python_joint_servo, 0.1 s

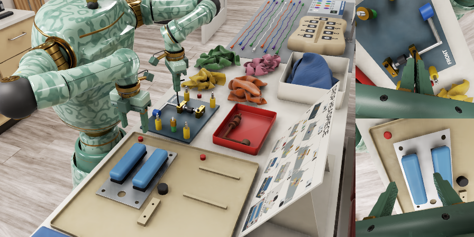R joints 123 59 -106 137 -112 100 -45, 371 -224 142, 0 1 -100, 100 0 0, 64. L joints 106 26 -91 124 -121 108 108, 374 63 123, -1 1 -100, -70 72 1, 4. Torso joints 242. Base. Camera 881 -894 737, -39 72 -57, 90 44 -6
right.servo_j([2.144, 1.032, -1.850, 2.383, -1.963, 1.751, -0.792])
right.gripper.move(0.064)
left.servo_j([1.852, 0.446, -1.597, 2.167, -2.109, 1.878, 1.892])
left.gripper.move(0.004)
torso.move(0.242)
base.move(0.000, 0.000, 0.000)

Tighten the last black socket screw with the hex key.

right.servo_j([2.143, 1.032, -1.850, 2.384, -1.964, 1.751, -0.791])
left.servo_j([1.852, 0.445, -1.596, 2.165, -2.107, 1.879, 1.890])
left.gripper.move(0.000)
